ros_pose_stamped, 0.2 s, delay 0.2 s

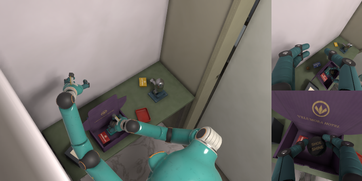R 522 -58 132, 66 1 -75, 13 -99 10, 41, tips 0 -31 146, 12 23 146, -12 31 147. L 665 15 504, 50 -63 -59, -78 -63 0, 40, tips 0 29 146, 12 -27 147, -12 -27 147. Base. Camera -45 416 1660, 34 -41 -85, -73 -68 3
right_pose: {position: {x: 0.5217, y: -0.0582, z: 0.1322}, orientation: {x: 0.932, y: 0.081, z: 0.352, w: 0.025}}
right_gripper: {position: 0.0407}
right_thumb: {thumb_x: 0.0000, thumb_y: -0.0306, thumb_z: 0.1456}
right_index: {index_x: 0.0115, index_y: 0.0232, index_z: 0.1455}
right_middle: {middle_x: -0.0115, middle_y: 0.0313, middle_z: 0.1470}
left_pose: {position: {x: 0.6654, y: 0.0147, z: 0.5041}, orientation: {x: 0.804, y: -0.385, z: 0.409, w: 0.198}}
left_gripper: {position: 0.0397}
left_thumb: {thumb_x: 0.0000, thumb_y: 0.0295, thumb_z: 0.1457}
left_index: {index_x: 0.0115, index_y: -0.0273, index_z: 0.1469}
left_middle: {middle_x: -0.0115, middle_y: -0.0273, middle_z: 0.1469}
base: {forward: 0.0000, left: 0.0000, turn_left: 0.000}

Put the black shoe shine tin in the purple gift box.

right_pose: {position: {x: 0.5236, y: -0.0547, z: 0.0918}, orientation: {x: 0.931, y: 0.084, z: 0.355, w: 0.022}}
right_gripper: {position: 0.0217}
right_thumb: {thumb_x: 0.0000, thumb_y: -0.0155, thumb_z: 0.1416}
right_index: {index_x: 0.0115, index_y: 0.0171, index_z: 0.1440}
right_middle: {middle_x: -0.0115, middle_y: 0.0158, middle_z: 0.1430}
left_pose: {position: {x: 0.6657, y: 0.0149, z: 0.5038}, orientation: {x: 0.804, y: -0.385, z: 0.409, w: 0.198}}
left_thumb: {thumb_x: 0.0000, thumb_y: 0.0295, thumb_z: 0.1459}
left_index: {index_x: 0.0115, index_y: -0.0276, index_z: 0.1470}
left_middle: {middle_x: -0.0115, middle_y: -0.0276, middle_z: 0.1470}
